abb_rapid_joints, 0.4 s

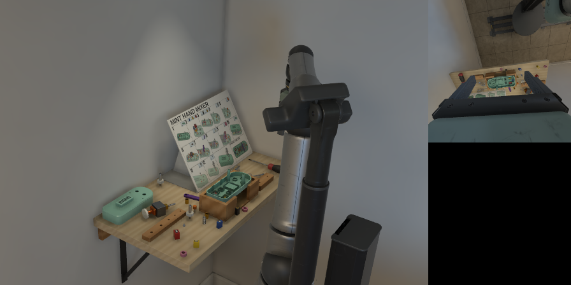R joints 76 10 14 79 -1 90 -58, 251 -416 389, 3 -1 -100, 6 100 0, 110. Torso joints 529. Base. Camera -384 1007 1080, 49 -75 -44, -83 -56 4
MoveAbsJ [75.7,10.2,14.3,78.8,-0.9,90.1,-58.5], vmax, fine, tool0;
g_MoveTo 110.0;
Set_torso [528.7];
Set_base [0.0,0.0,0.0];

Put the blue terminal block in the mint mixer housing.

MoveAbsJ [66.1,18.3,16.5,64.8,-2.6,94.7,-45.2], vmax, fine, tool0;
